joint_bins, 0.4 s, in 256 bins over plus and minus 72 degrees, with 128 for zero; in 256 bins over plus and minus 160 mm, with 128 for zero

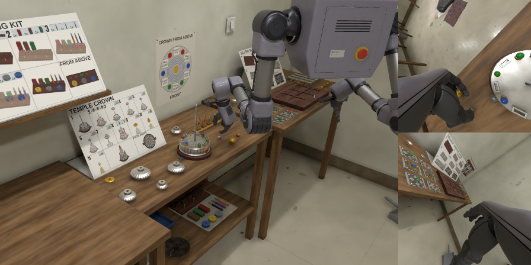R joints -34 8 138 149 63 -155, 308 -283 188, 12 -38 -92, 92 -30 25, 96, tips 15 -12 123, 26 105 124, 5 106 125, -16 106 122, -40 102 103. L joints -7 1 110 15 -96 -142, 379 270 102, 57 16 -80, 59 60 54, 17, tips 15 -24 125, 22 -69 126, 5 -44 74, -11 -40 66, -27 -38 59. Torso joints 660. Base. Camera -1170 741 888, 87 -21 -45, -21 -98 5

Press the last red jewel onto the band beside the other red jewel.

128 128 128 128 128 128 255 128 128 128 128 128 128 128 128 128 128 128 128 128 128 128 153 131 92 172 122 126 44 128 128 128 128 128 128 128 128 128 128 128 128 128 128 128 128 128 128 128
